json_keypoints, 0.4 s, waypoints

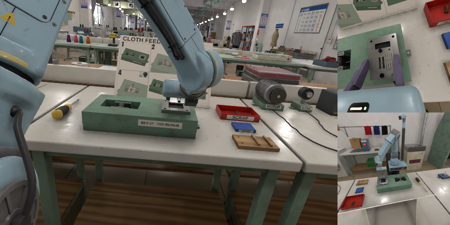R 553 -233 113, 81 0 -59, 1 -100 0, 55. Base. Camera -56 -173 298, 93 -1 -36, 3 -100 8
{"arm": {"points": [455.5, -233.3, 183.6, 552.5, -195.3, 113.2, 553.0, -270.3, 113.3]}, "base": [0.0, 0.0, 0.000]}

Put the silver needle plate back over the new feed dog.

{"arm": {"points": [483.1, -91.0, 175.8, 579.7, -56.9, 105.3, 580.7, -122.4, 105.4]}}
